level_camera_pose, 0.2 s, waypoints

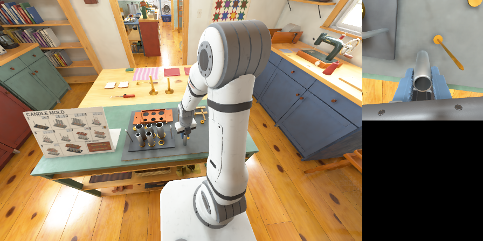R 25 625 420, 0 100 0, 94 0 34, 26. Base. Head -7 49. Camera 739, 0 75 66, 100 0 0
R506656355500600500594500534026 B500500500 E500500

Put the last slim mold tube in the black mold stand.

R496644355500600500594500534016 E501500
